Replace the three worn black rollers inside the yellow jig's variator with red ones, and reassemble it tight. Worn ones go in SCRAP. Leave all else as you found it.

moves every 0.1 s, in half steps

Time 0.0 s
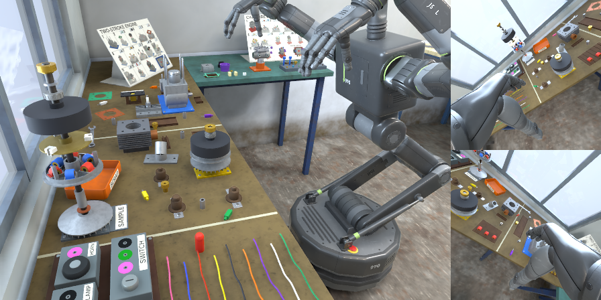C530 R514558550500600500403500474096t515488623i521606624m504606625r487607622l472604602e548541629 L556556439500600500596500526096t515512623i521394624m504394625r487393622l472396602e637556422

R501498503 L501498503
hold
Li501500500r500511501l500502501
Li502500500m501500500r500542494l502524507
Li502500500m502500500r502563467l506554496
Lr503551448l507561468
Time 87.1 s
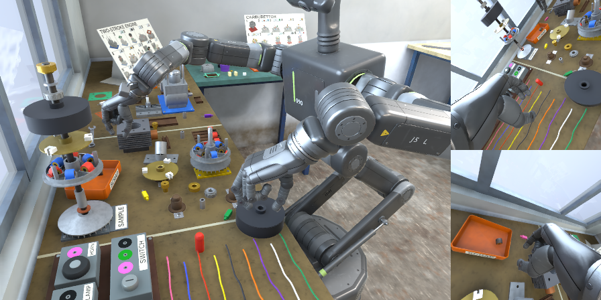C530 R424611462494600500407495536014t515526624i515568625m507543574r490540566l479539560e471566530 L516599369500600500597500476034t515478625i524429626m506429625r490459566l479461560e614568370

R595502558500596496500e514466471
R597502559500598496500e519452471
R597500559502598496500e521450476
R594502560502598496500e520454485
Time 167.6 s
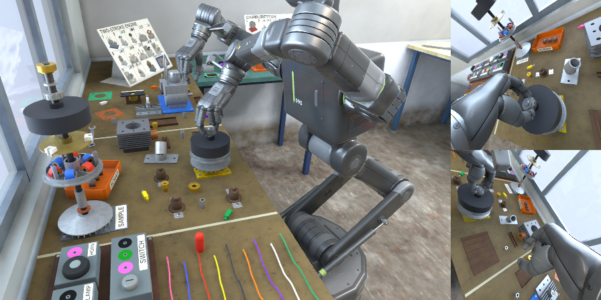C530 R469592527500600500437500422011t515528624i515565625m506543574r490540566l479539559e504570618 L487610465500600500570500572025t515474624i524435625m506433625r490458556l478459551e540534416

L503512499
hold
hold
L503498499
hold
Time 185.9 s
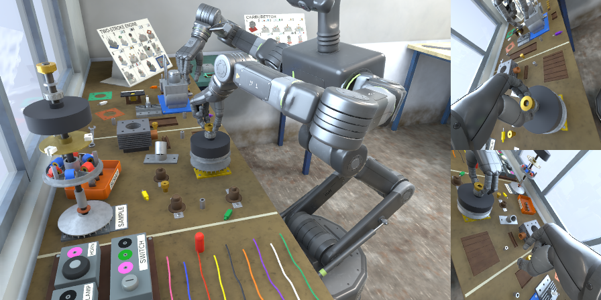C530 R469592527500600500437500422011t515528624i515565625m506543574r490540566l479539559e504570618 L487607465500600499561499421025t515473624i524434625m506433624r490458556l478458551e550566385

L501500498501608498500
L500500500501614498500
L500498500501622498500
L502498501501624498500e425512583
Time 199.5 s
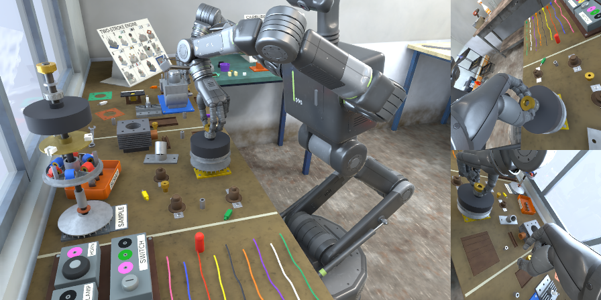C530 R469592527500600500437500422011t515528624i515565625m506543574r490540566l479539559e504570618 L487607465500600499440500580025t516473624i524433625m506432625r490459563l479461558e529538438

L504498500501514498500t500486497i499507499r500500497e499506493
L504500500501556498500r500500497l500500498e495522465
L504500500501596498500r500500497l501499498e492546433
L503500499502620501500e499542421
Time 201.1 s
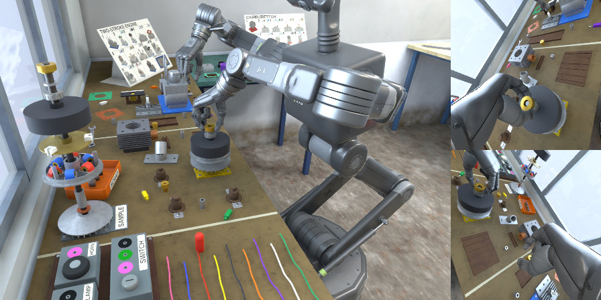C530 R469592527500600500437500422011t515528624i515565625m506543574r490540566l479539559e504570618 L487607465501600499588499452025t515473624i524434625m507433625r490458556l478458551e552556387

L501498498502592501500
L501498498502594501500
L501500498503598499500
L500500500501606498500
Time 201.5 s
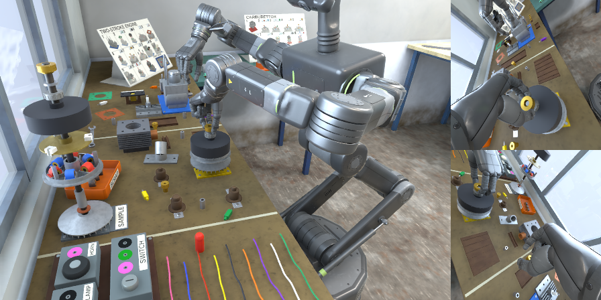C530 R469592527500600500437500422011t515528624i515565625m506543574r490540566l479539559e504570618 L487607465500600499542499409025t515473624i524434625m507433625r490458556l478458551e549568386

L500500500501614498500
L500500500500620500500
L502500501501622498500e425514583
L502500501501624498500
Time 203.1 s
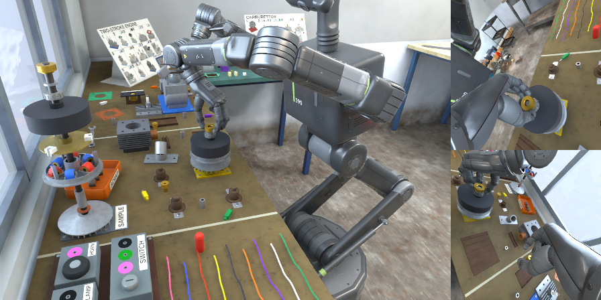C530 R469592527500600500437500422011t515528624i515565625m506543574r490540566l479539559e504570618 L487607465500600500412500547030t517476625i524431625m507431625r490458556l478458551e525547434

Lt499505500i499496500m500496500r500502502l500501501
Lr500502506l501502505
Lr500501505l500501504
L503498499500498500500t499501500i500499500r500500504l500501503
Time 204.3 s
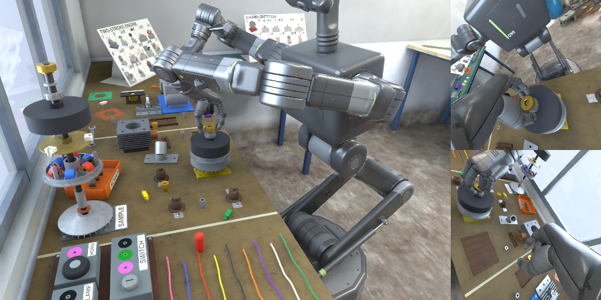C530 R469592527500600500437500422011t515528624i515565625m506543574r490540566l479539559e504570618 L487607465500600499427499431039t515480625i524426625m507427625r490460565l478460559e531559410

L503498499502378501500
L503498499502378501500e580478415
L503498499501378503500
L504498500499378502500e581424458
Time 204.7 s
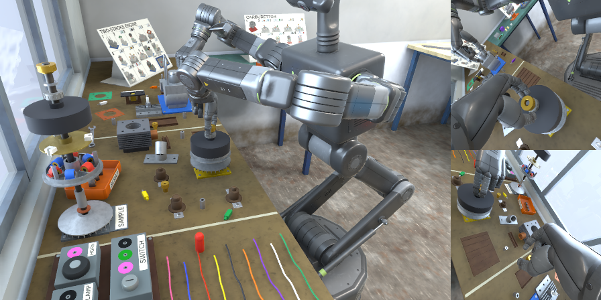C530 R469592527500600500437500422011t515528624i515565625m506543574r490540566l479539559e504570618 L487608465501600499501499400039t515480625i524426625m507427625r490460566l478460559e544556393

L504498502501386503500
L504498502501398503500l501501500e559388519
L504500502501404503500
L502498501500408500500e542348605
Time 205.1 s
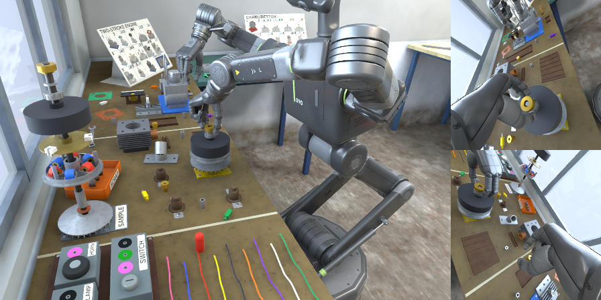C530 R469592527500600500437500422011t515528624i515565625m506543574r490540566l479539559e504570618 L487608465500600499567499426039t515480625i524426625m507427625r490460566l479461559e556536396

L504496502500412500500
L504498500500418500500t500495500i500504500m500504500
L503498497502432501500t500494500m500505500
L502496496502444501500i500505500m500505500
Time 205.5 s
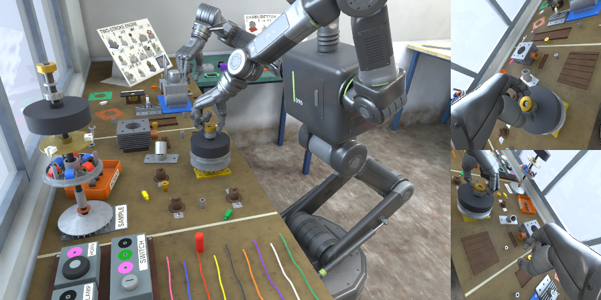C530 R469592527500600500437500422011t515528624i515565625m506543574r490540566l479539559e504570618 L487608465500600500596499471032t515477625i524429625m507430625r490460566l479461559e563510428

L502498496500452500500t500495500i500505500m500505500e514470610
L502498496500454500500t500500499i500505500m500505500e504488561
L501498498500450500500i500505500m499500500e497498532
L501500498500426500500t501491498i500503499m499504498e486504527
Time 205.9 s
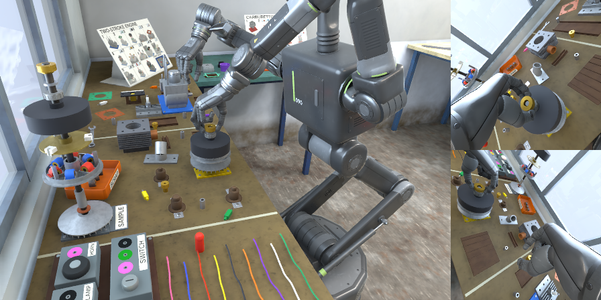C530 R469592527500600500437500422011t515528624i515565625m506543574r490540566l479539559e504570617 L487608465501600500600499503028t515476624i524433626m507432626r490460566l479461559e565506443

L502500501499406502500t502476494i499508497m499510496r500500497l500499498e472512520
L504498502499426502500t503466488i498514495m499515494l501500497
Lt504464485i497517494m500516493r500500497l501500497
L501498498m500517493r500500497l501500497
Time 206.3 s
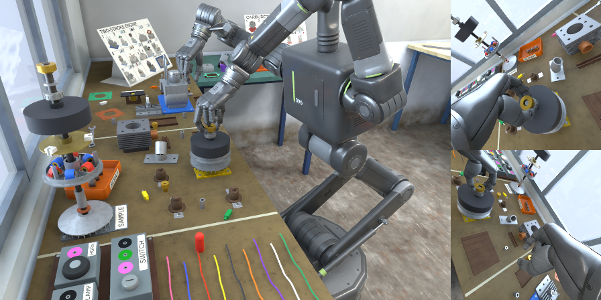C530 R469592527500600500437500422011t515528624i515565625m506543574r490540566l479539559e504570617 L487608465500600500588500547023t515472624i524434625m506434625r490460563l479461557e561507447

Lr500500497
Lr500500497l500500498
L501498498500524500500r500500497l500500498e491510444
L500498500501568498500e485536352
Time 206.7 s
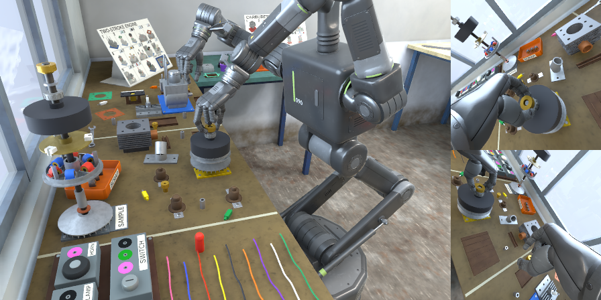C530 R469592527500600499437500422011t515528624i515565625m506543574r490540566l479539559e504570617 L487608465500600499590500543023t515472624i524434625m506433625r490460560l479461554e560508444

L500498500503596499500i498518494r500499498l500499498e482568294
L501498498502598501500e491582318
L500498500501592503500e496588352
L500498500501566503500r500499499l500499499e496572403
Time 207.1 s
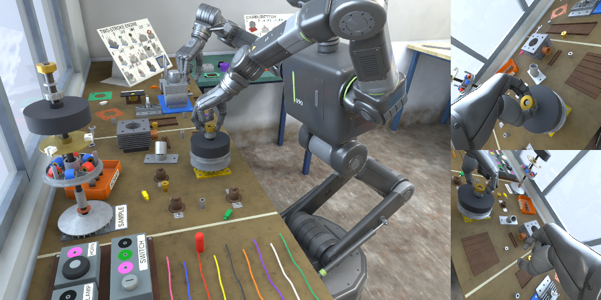C530 R469592527500600500437500422011t515528624i515565625m506543574r490540566l479539559e504570618 L487608465501600499598499482023t516472624i525434625m506434625r490460558l479460552e558522409

L500498500502534501500
hold
Lr499499499l500499499
hold
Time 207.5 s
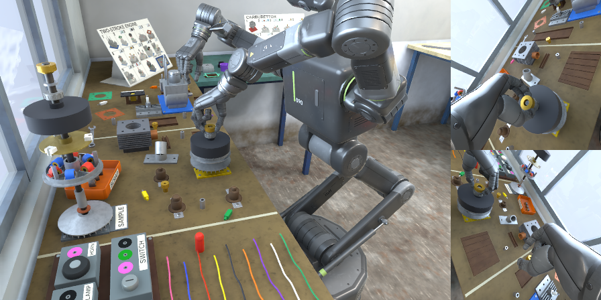C530 R469592527500600500437500422011t515528624i515565625m506543574r490540566l479539559e504570618 L487608465500600500595500468023t516472624i525434625m506434625r490459557l478459551e558527403

L502498501500510500500
L501498503500538500500t502465485r500498499e493550456
L501498503502564501500e484606421
L502498501502578501500
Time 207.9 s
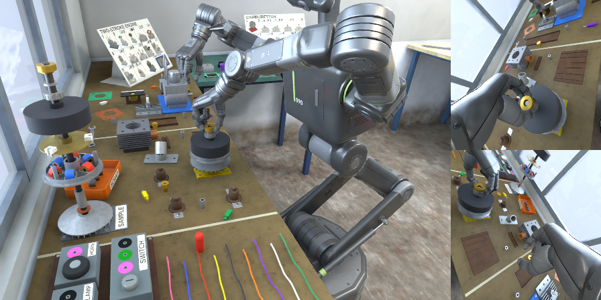C530 R469592527500600500437500422011t515528624i515565625m506543574r490540566l479539559e504570618 L487608465500600499586499448023t515473624i525435625m506434625r490457556l478458551e557536395

L500498500502574501500
L502498501502548501500
hold
hold
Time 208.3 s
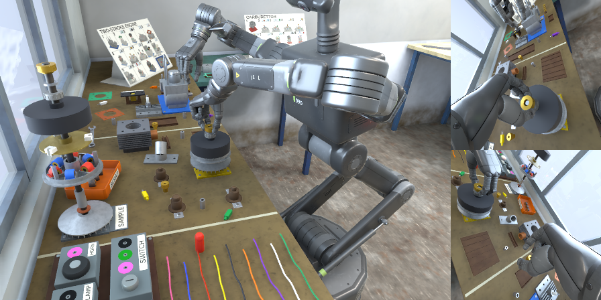C530 R469592527500600500437500422011t515528624i515565625m506543574r490540566l479539559e504570618 L487608465500600500563500423023t516472624i525435625m506435625r490457556l478458551e554550388

hold
L501498503500532500500
L502498501498562499500
L502498501500580500500
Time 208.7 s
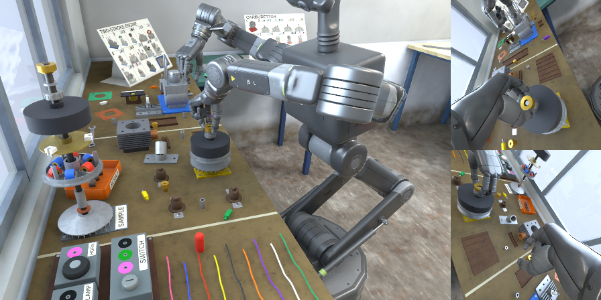C530 R469592527500600500437500422011t515528624i515565625m506543574r490540566l479539559e504570618 L487608465500600500548499412023t517472624i525434625m506435625r490457556l478458551e551555388

L504498502502578501500e456556516
L504498502502554501500
hold
Lt495465485i497518494m500513494
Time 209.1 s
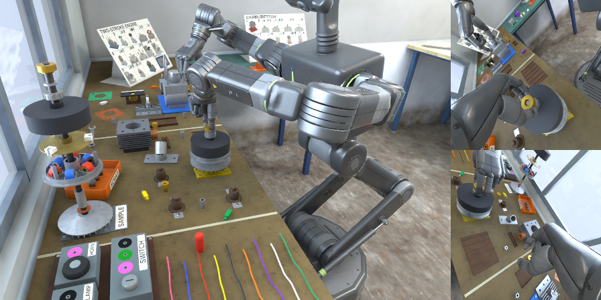C530 R469592527500600500437500422011t515528624i515565625m506543574r490540566l479539559e504570618 L487608465500600500513500401022t522472624i524434625m506437624r490457556l478458551e546563390

hold
hold
L506498501500532500500t493465485
L506498501500558500500
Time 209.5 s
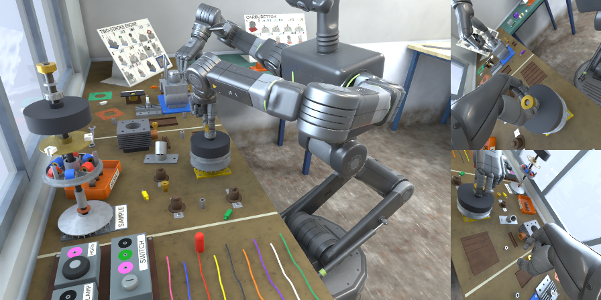C530 R469592527500600500437500422011t515528624i515565625m506543574r490540566l479539559e504570618 L487608465499600500508500400022t522472624i524433625m505437625r490457556l478458551e545563391

L506498502501552498500t491466485
L508498501
Lt485466485i498520493m501510495
Lt483466485
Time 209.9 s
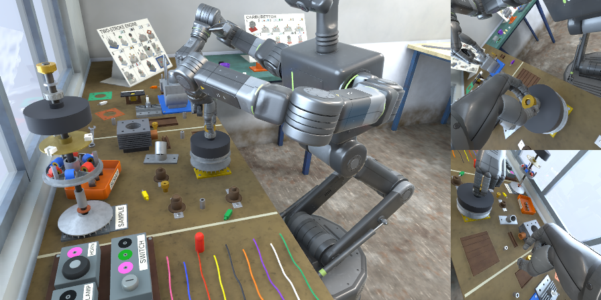C530 R469592527500600500437500422011t515528624i515565625m506543574r490540566l479539559e504570618 L486608465500600501487501401020t527471624i523433625m505439624r490457556l478458551e540567394

hold
Lt491482495i500510498m501505498
L509500499t501500500i501500500m500501500
Lt500501500i500499500m500500499e498494504
L509502499498504499500t499501500i500498500m500499500
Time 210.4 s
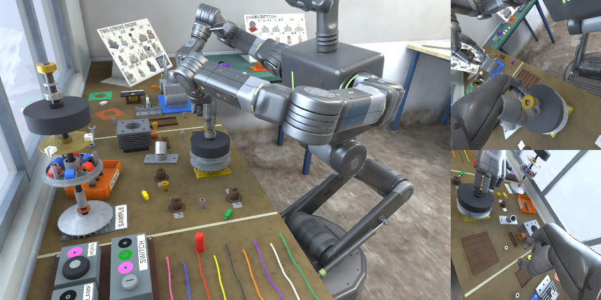C530 R469592527500600500437500422011t515528624i515565625m506543574r490540566l479539559e504570618 L486608465500600501486501401024t528473624i522431626m504438624r490457556l478458551e540566394

L509500499t498502500i500498500m500498500
Lt498503500i500498500m500497500
L509494499t493510501i500492500m501488501r500502504l500501503
L507486499t491511501i501491500m502484501r500501503
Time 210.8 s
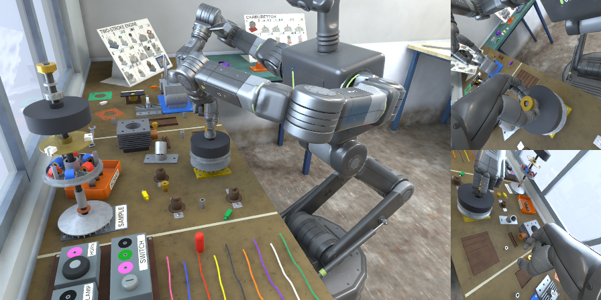C530 R469592527500600500437500422011t515528624i515565625m506543574r490540566l479539559e504570618 L487608465500600500485500401036t524479625i522426626m505430625r490458558l478459552e540566394

L503476499t491508500i501495499m502488500r500502507l501502506
L501470498t494503500i501499500m501496500r500501504l500501503
L500464500t496502500i500498500m500499500r500500504l500500503
L503458499500498500500t498506500i500493500m500494500r500500502l500500502
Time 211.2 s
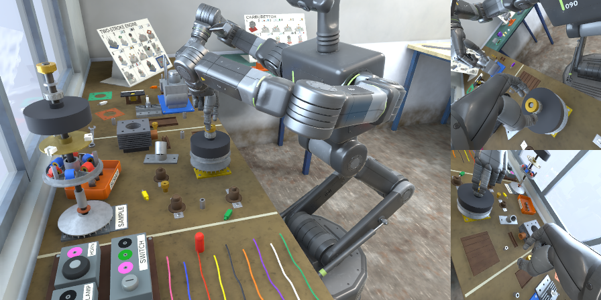C530 R469592527500600500437500422011t515528624i515565625m506543574r490540566l479539559e504570618 L487602465500600500485500401049t516485625i523421625m506421625r490459563l478460557e540564395

L503444499500494500500t499506500m500494500r500500502e504468506
L503426499500492500500e508458508
L503416499499492502500r500500502l501500501e509456508
L503418499500492500500r500501501e506462511
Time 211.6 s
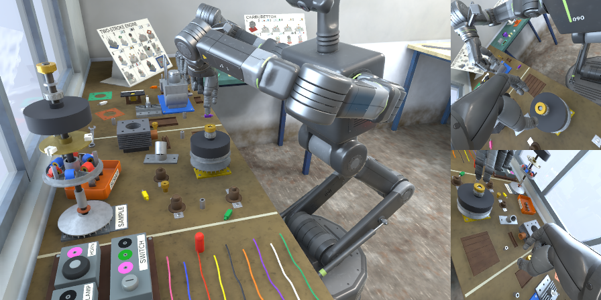C530 R469592527500600500437500422011t515528624i515565625m506543574r490540566l479539559e504570618 L487588465500600500490500401060t515490625i523416625m506416625r490459565l478460558e542556396

L503434499500492500500r500501501e504468511
L503454499l500501501
L503474499
hold
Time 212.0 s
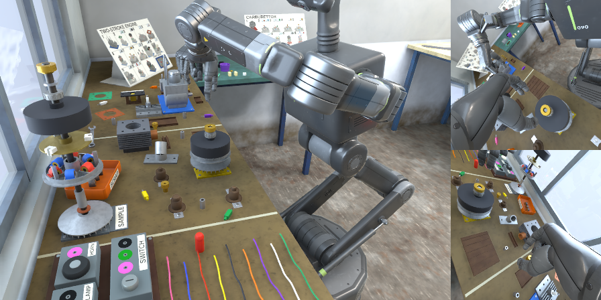C530 R469592527500600500437500422011t515528624i515565625m506543574r490540566l479539559e504570618 L487580465500600500493500400060t515491625i523416625m506416625r490460566l478461559e542552398

hold
hold
hold
hold
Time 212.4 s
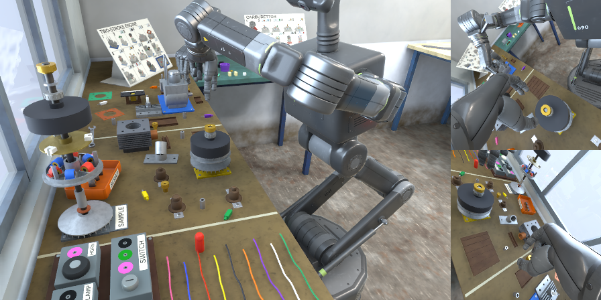C530 R469592527500600500437500422011t515528624i515565625m506543574r490540566l479539559e504570618 L487580465500600500493500400060t515491625i523416625m506416625r490460566l478461559e542552398

hold
hold
hold
hold
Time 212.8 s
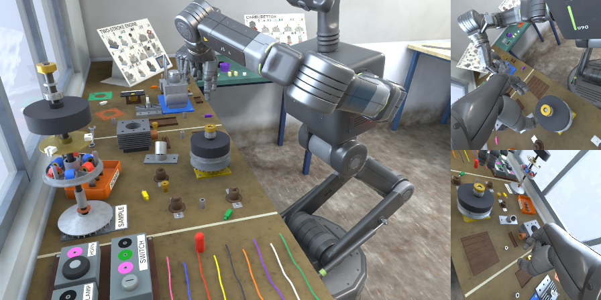C530 R469592527500600500437500422011t515528624i515565625m506543574r490540566l479539559e504570618 L487580465500600500493500400060t515491625i523416625m506416625r490460566l478461559e542552398

done
